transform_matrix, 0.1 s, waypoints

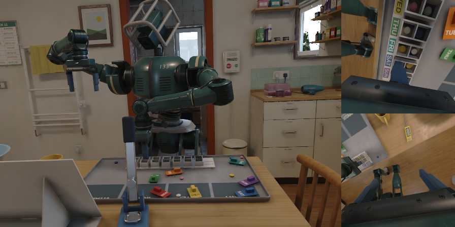R 351 -224 1112, 0 0 -100, 0 -100 0, 110. L 382 50 831, 0 0 -100, 97 23 0, 0. Base. Camera 1239 435 1191, -94 -30 -19, -29 95 -5
right matrix: 1.000 0.000 0.001 0.351 0.000 -1.000 0.000 -0.224 0.001 0.000 -1.000 1.112; gripper: 0.110
left matrix: -0.229 0.973 0.001 0.382 0.973 0.229 0.002 0.050 0.002 0.001 -1.000 0.831; gripper: 0.000
base: 0.000 0.000 0.000

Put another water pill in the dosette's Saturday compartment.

right matrix: 1.000 0.000 0.000 0.351 0.000 -1.000 0.000 -0.224 0.000 0.000 -1.000 1.111
left matrix: -0.224 0.975 -0.001 0.386 0.975 0.224 0.002 0.049 0.002 0.000 -1.000 0.829
